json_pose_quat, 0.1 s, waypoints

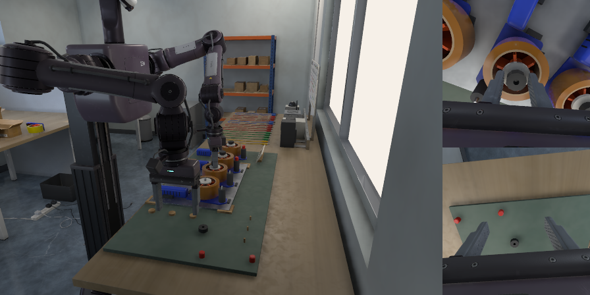R 441 -424 179, 0 0 -100, -100 0 0, 84. L 404 77 96, 0 0 -100, -36 93 0, 36. Base. Camera 698 -1017 551, -22 92 -32, 97 23 -1
{"right": {"position": [0.441, -0.424, 0.179], "rotation": [0.001, 0.707, -0.707, 0.000], "gripper": 0.084}, "left": {"position": [0.404, 0.077, 0.096], "rotation": [0.002, 0.182, -0.983, 0.000], "gripper": 0.036}, "base": [0.000, 0.000, 0.000]}

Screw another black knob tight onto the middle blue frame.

{"right": {"position": [0.441, -0.423, 0.178], "rotation": [0.002, 0.707, -0.707, 0.002]}, "left": {"rotation": [0.002, 0.378, -0.926, 0.000]}, "base": [0.000, -0.001, 0.000]}
